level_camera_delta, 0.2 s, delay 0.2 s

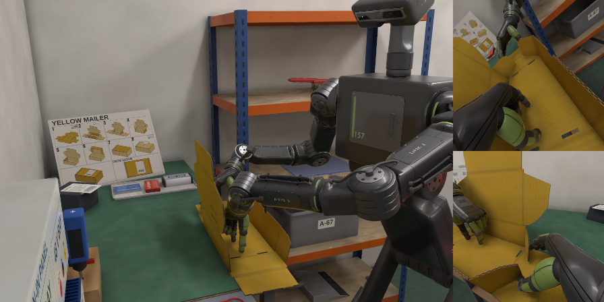R -18 521 1224, 13 76 -64, -89 -19 -41, 65, tips 17 22 125, 20 97 123, 4 107 120, -12 114 117, -28 111 98. L 16 537 1004, 0 100 0, 33 -1 -94, 30, tips 15 -16 124, 15 -77 126, 6 -43 75, -10 -40 66, -21 -39 60. Base. Camera 556, -1 27 96, 100 3 0

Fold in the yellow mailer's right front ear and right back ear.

R494500499502502501476t499503501i501486505m500478505r500484504l501488507 L502514500497500498510t500501500i499481499m500500500r500500500l500500500 B500500500
